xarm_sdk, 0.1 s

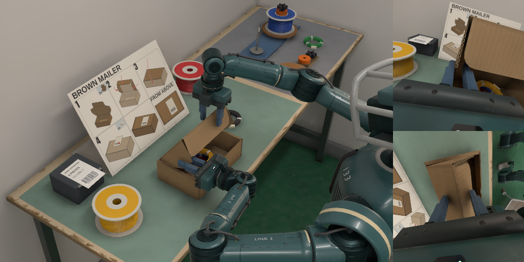R 581 -43 179, 0 0 -100, -100 -1 0, 48. L 576 110 117, 100 0 -7, 0 -100 1, 18. Base. Camera -46 990 1121, 43 -65 -63, -83 -56 1
right.set_servo_cartesian([580.9, -43.0, 178.9, 179.9, 0.0, -89.6])
right.set_gripper_position(370)
left.set_servo_cartesian([576.3, 109.7, 117.4, 175.3, -86.1, 4.6])
left.set_gripper_position(141)
base.move(0.0, 0.0, 0.0)

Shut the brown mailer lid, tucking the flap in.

right.set_servo_cartesian([582.7, -43.7, 176.6, 180.2, 0.1, -89.6])
right.set_gripper_position(367)
left.set_servo_cartesian([570.2, 109.8, 117.9, 177.1, -86.0, 2.7])
left.set_gripper_position(140)
